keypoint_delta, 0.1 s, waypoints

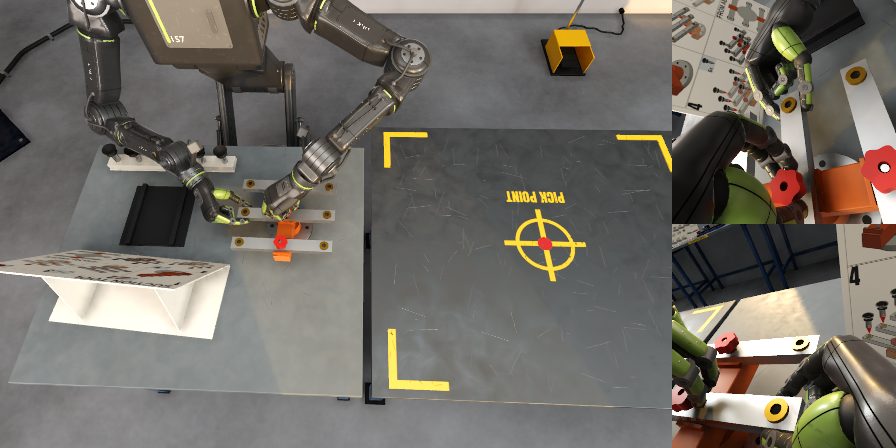R -256 884 479, 84 54 -6, -7 1 -100, 14, tips 15 25 124, 15 63 125, 6 45 62, -10 43 56, -22 42 51. L -150 858 478, 1 100 0, 97 -1 26, 25, tips 16 -28 124, 24 -68 125, 6 -69 125, -10 -40 61, -21 -40 55. Base. Camera 965, -2 89 45, 100 3 0

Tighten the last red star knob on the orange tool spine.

R500500499499500487501500514t505535486i506470486m500500500r501500500l501498502 L500499501486500488512500509t500481494i499508497m500510496r500500498l500501499 B500500500
